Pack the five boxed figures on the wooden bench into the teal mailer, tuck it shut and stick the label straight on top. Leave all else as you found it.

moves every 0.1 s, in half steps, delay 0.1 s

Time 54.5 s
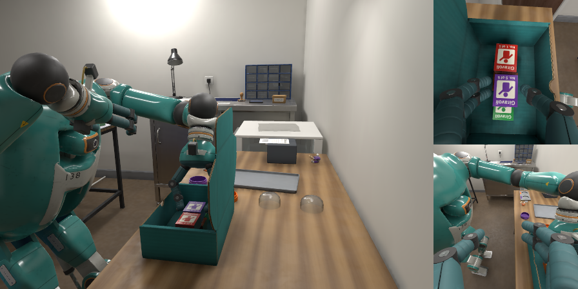C514 R446527412511545588599498489060t500458646i512534647m488534647e384548342 L487574410491589455402500520048t500533645i512468647m488468646e475536508

Rt500507499i500492499m500492499
Rt500503500i500499500m500499500
Rt500502500
hold
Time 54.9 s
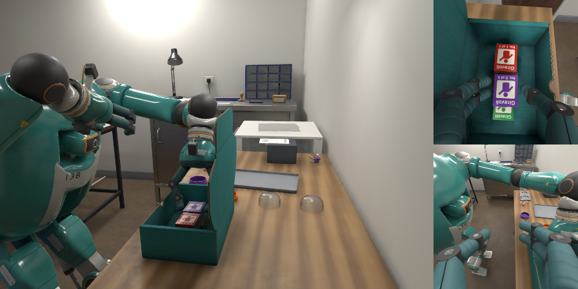C514 R446527412511545588599498489049t500466646i512532647m488532647e384548342 L487574410491589455402500520048t500533645i512468647m488468646e475536508

hold
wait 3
R502498487497502500500 L502488501
R506492465490502500500 L502464504
R512486439483504500500 L493438510
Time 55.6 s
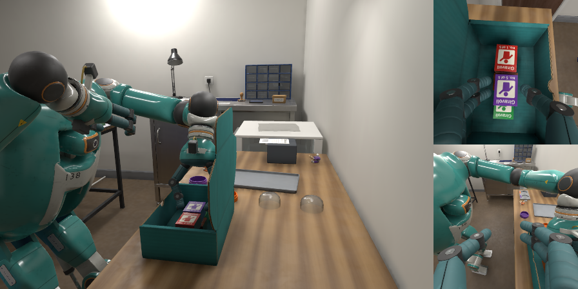C514 R446526408511548587599497488049t500467646i512532647m488532647e384546342 L487570410491589455402500520048t500533645i512468647m488468646e476534508

R516484417478506499500 L480424520501500498500e509470511
R527482406476508499500 L464422533502500497500
R538484407473510500500 L443434545504498495500
R553488417470508500500e527432497 L456440557503496492500
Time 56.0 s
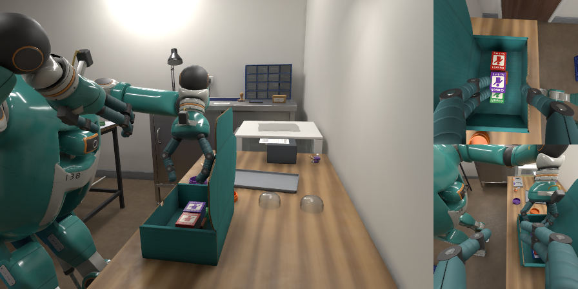C514 R452523388516563576598495483049t500467646i512532647m488532647e385535339 L479554417494590456402503520048t500533645i512468647m488468646e478528513

R569494429470508500500e538428503 L490444567503496492500
R582500441470510500500e547432510 L529446568503498492500
R593504451471510499500e565446520 L561452562503498492500
R598506458474508498500e569454528 L576456555502496494500
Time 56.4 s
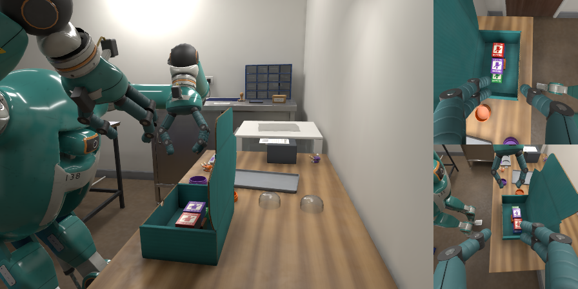C514 R469523374520577560597491478049t500467646i512532647m488532647e396521341 L484542431501591458402509517048t500533645i512468647m488468646e480522524

R598508460474508498500e576460535 L579458555504496495500
R595514465471508499500e577470541 L580460553505498494500
R590524474470510498500e569478541 L579462548503498492500
R571534488474508498500e545490530 L569472528502498494500
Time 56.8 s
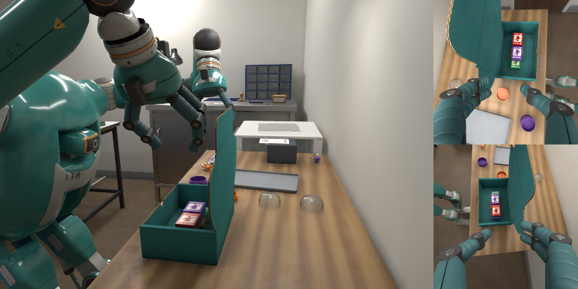C514 R489526365523588542596487475049t500467646i512532647m488532647e412514350 L502534443506591460402513515048t500533645i512468647m488468646e480515530

R539538504481506499500e521506513 L551488498502498494500
R516532512488504499500e502514501 L529504481501498496500
R505518506494502498500 L513502485
R502506504 L506500495
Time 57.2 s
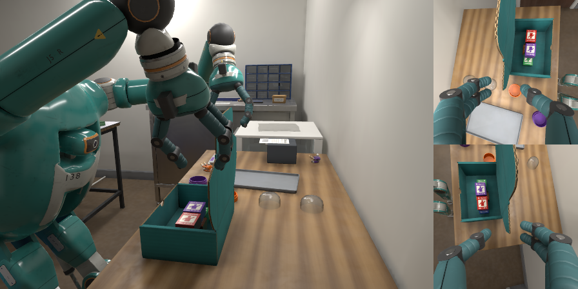C514 R494532366525591533595484473049t500467646i512532647m488532647e414515351 L510532441509591460402516514048t500533645i512468647m488468646e480513527

hold
hold
hold
R504506505t500505500i500495500m500495500 L500508497501498498500t500496500i500505500m500504500
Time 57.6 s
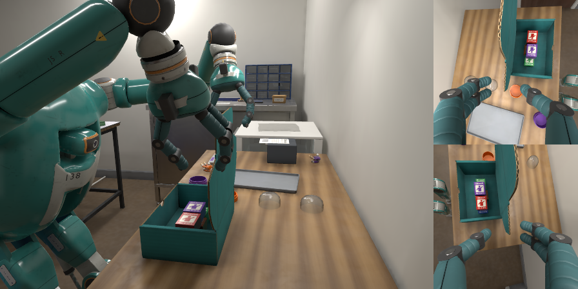C514 R494533366525591532595484473049t500467646i512532647m488532647e414515351 L510533441509591460402516514048t500533645i512468647m488468646e480513527

R509512509500502500500 L498514496500496497500t500495500m500505500
R510516510t500505500i500495500m500495500 L499518494500496497500t500495500i500505500
R509514509t500506500i500494500m500494500 L501516496t500495500i500505500m500505500
R505514506t500506500i500494500m500494500 L501514496500498500500t500495500i500505500m500505500
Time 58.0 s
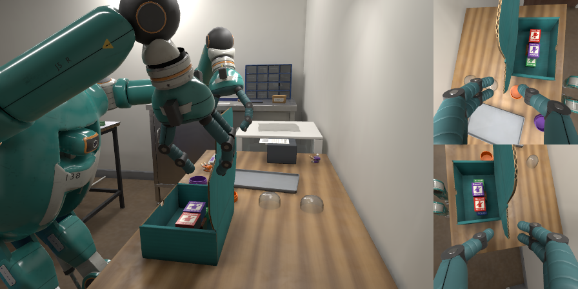C514 R496535368525591532595484472037t500473646i512526647m488526647e415517352 L510536440512591461402518512038t500528646i512473647m488473646e480515527

R504514505t500506500i500494500m500494500 L502514494t500495500i500505500m500505500
R504514505t500506500i500494500m500494500 L502514494t500495500i500505500m500505500
R505514504t500506500i500494500m500494500 L502514494t500495500i500505500m500505500
R504514505t500506500i500494500m500494500 L502514494t500495500i500505500m500504500
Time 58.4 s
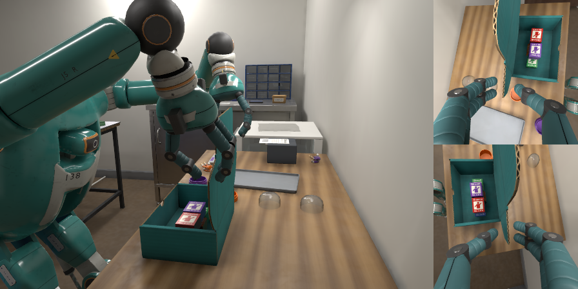C514 R497539369525591532595484472022t500480646i512519647m488519647e415519352 L510539439512591461402517511025t500522645i512479647m488479646e480517526

R504512505t500506500i500494500m500494500 L502514494t500495500i500506500m500504500
R504512505t500505500i500494500m500494500 L502512494t500495500i500506500m500504500
R504514505t500505500i500494500m500494500 L502512494t500495500i500506500m500504500
R504514505t500505500i500494500m500494500 L501512496t500495500i500506500m500505500
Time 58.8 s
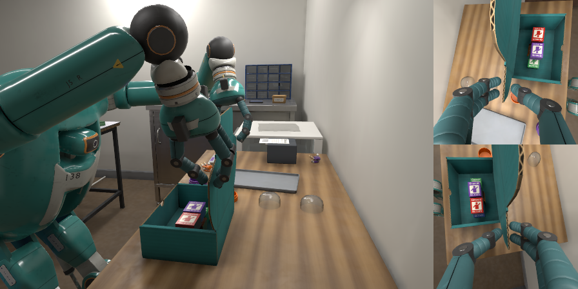C514 R498541370525591532595484472009t500487646i512512647m488512647e415520352 L511542438512591461402518511014t500515645i512486647m488484646e480518525

R502512504t500505500i500494500m500494500 L501512496t500495500i500506500m500505500
Rt500506500i500494500m500494500 Lt500495500i500506500m500505500
Rt500502499i500498499m500498499 Lt500495500i500506500m500505500
R500500500t500506497i500495497m500495497 Lt500495500i500505500m500505500
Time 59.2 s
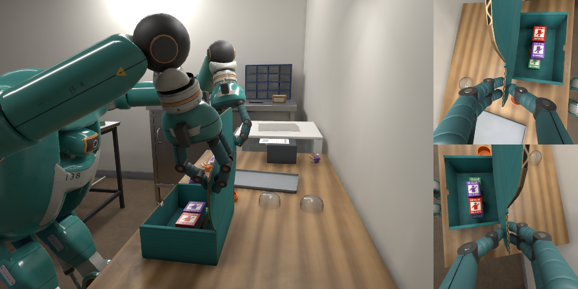C514 R498543371525591532595484472000t500491646i512508648m488508648e415521352 L511543437512591461402517511002t500510646i512492647m488489647e480519525

Rt500511494i500491495m500491495 Lt500500499i500501499m500505500
Rt500512493i500491495m500490495 Lt500501500m500505500
R500500500500504500500t500512494i500490496m500490496 L500500500500498500500t500495498i500506498m500502499
R496500502500514503500 L496500499499488502500t500489496i500509497m500504498
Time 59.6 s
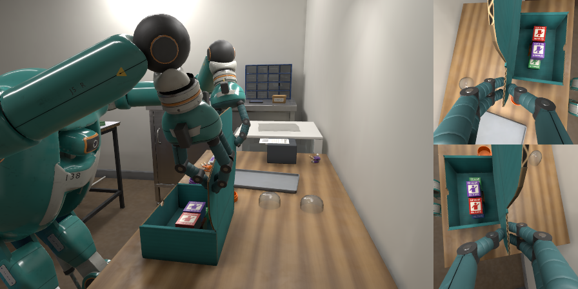C514 R498543371525591532594484471000t500492645i512507646m488507646e415521352 L511543437512591461402517510000t500510646i512493647m488493647e480519525

R492498504502524504500i500491496 L491500499499476504500t500484493i500512495m500507496
R489498505502530504500 L488500499499470504500m500509495
R489500505502534504500 L487500498499466504500t500487494m500510495
R490500507502536504500 L487502498498464506500m500511495
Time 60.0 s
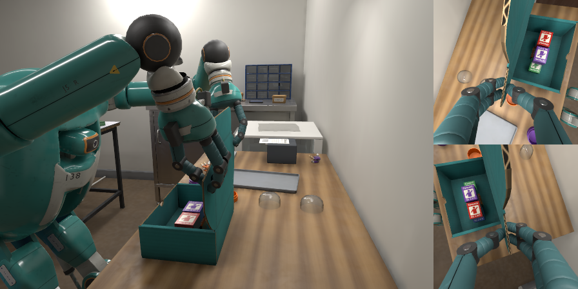C514 R496543371529592527586487451000t500492645i512506646m488508647e412522350 L509543437518591463402515489000t500508645i512494647m488491647e480518526

R489500509504536505500 L487502498498464506500
R490500510505536504500i500493497m500488495 L486500495498464506500
R490500510506536502500 L486500492496464505500
R491500513506536502500 L484502491495464504500
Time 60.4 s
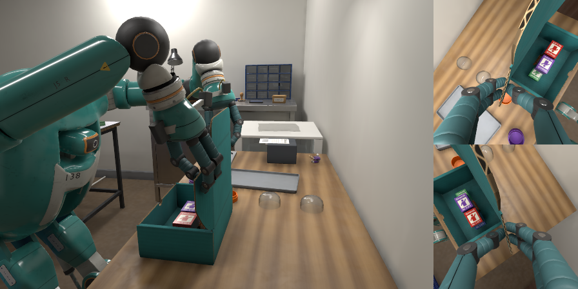C514 R494543372533592521570491429000t500492645i512506646m488509647e408522347 L507543437524592468408510462000t500507645i512494647m488490647e480518524

R489500515506536502500 L484502491494464505500
R491500516507536500500e484494491 L485502489494466505500
R491502516507536500500 L485502489495466504500
R493502517508536499500 L485504489493464502500
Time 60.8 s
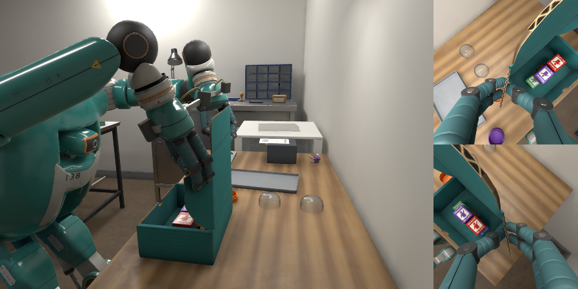C514 R492543374537592515548495412000t500493645i512507646m488509647e405521345 L504544436530591471421506438000t500507645i512494647m488490647e480518522

R493502517507534498500 L485504487492464501500
R494502515507534498500 L487504488492466501500e498510479
R494504515510534497500i500490496 L488504486492466501500
R494504515511536495500 L488506486490464500500
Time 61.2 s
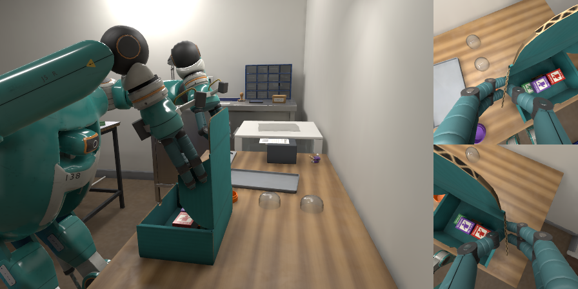C514 R490544377543590509522499403000t500493645i512508646m488508646e403521344 L501544435536590475441501419000t500507645i512493647m488491646e480519519

R493504517509536494500 L489506487490464500500
R494504515509534494500 L489506487488466499500
R495504516509534494500 L491506486488466499500
R495504516510534493500 L491506486488466499500e496496482
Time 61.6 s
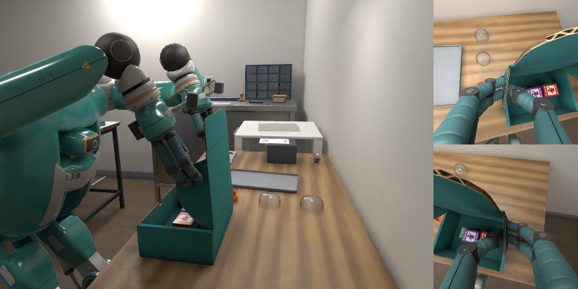C514 R489544380548588502495505400000t500492645i512508647m488507646e401522344 L499544433543588478465494407000t500507645i512493647m488491646e479520515

R495506516510532493500 L492506487488466496500e496486485
R497506515511532491500 L491508489488466496500e496488485
R494508515510532490500 L488510489488470493500e496490485
R482516514506522485500 L478516493488480489500e499490494
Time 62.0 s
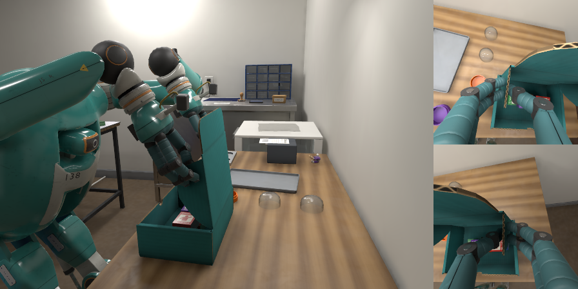C514 R488545382554584496471514405000t500492645i512508647m488507646e400523343 L497545431551584483489487402000t500507645i512493647m488492646e478517512

R469524515501510481500 L468526499492490484500e500498500
R463532513497502480500 L463534503494496481500e500500503
R465538511497498480500 L465538504497500480500e500494500
R469542509499498482500 L469542502499502482500e499500494
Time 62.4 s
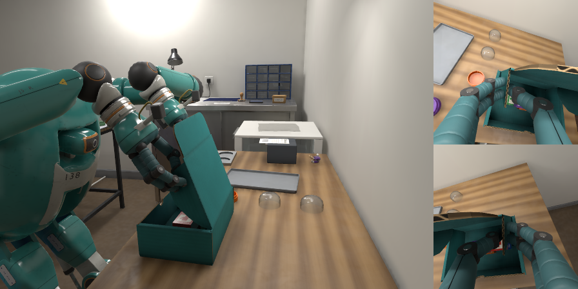C514 R481549384566574491469517407000t500492645i512508646m488507646e389524339 L490550432564575481492483402000t500507645i512493647m488492646e478515512

R476538509499498484500 L477538501498502486500e497500490
R487524508499498492500 L486522499499502492500e500498497
Le500500497
hold
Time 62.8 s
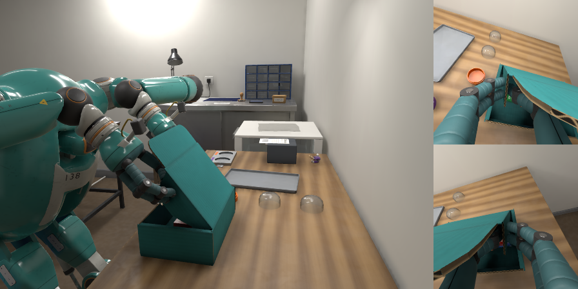C514 R477554385572569490470518406000t500492645i512508646m488507647e383525338 L486554432570569480490482402000t500507645i512493647m488492646e478515512

L501504496
Lt500491496i500509497m500508497
L501502496t500497499i500503499m500503499
Lt500501500i500499500m500499500
L502502497t500502500i500498500m500498500
Lt500504500i500498500m500497500
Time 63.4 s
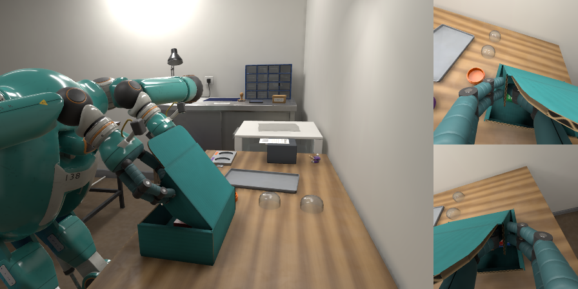C514 R477554385572569490470518406000t500492645i512508646m488507647e383525338 L486554432569569480490482402002t500508646i512490647m488489647e478515511

Lt500505500i500497499m500497499
L497498500500500500500t500512500i500489499m500488499
L481488506t500519500i500479498m500478499e497468498
L463476513500502500500t500518500i500479499m500476499e493434500
